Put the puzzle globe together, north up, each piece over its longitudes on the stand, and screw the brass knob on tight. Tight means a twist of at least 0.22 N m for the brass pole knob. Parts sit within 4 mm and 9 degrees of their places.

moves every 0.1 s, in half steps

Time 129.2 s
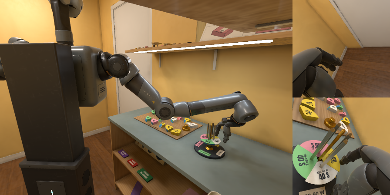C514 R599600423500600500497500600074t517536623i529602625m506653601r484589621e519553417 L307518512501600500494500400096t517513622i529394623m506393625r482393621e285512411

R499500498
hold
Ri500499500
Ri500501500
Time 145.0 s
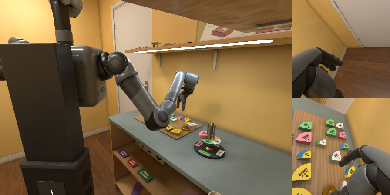C514 R555575483499600491492509599086t517522624i528596624m506653601r483598621e508560400 L307518512501600500494500400096t517513622i529394623m506393625r482393621e285512411

R455538618503484501500e506508569
R454538617503484501500e506504571
R454538617502482499500e505500574
R454538617503482501500
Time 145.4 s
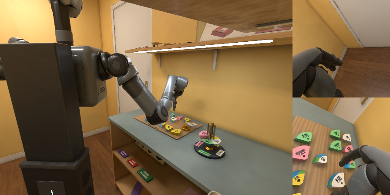C514 R545584510499600491479508597086t517522624i528596624m506653601r483598621e510561416 L307518512501600500494500400096t517513622i529394623m506393625r482393621e285512411

R454538617501484502500
R454538617501484502500
R455538618503482501500
R455538618503482501500
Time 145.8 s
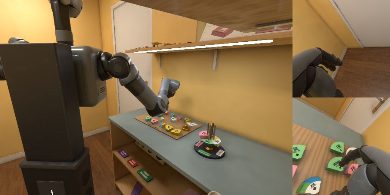C514 R535592536499600491466508594086t517522624i528596624m506653601r483598621e510557436 L307518512501600500494500400096t517513622i529394623m506393625r482393621e285512411

R455538618503484501500
R456538616503484501500
R459534603503486501500
R466528589503488501500
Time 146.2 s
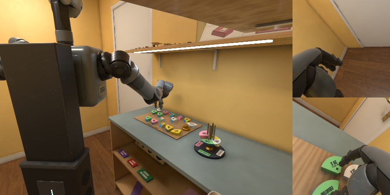C514 R525600559500600491455508589086t517522624i528596624m506653601r483598621e505547460 L307518513501600500494500400096t517513622i529394623m506393625r482393621e285512411

R475520563503490501500
R484512537503494501500
R492506517
hold
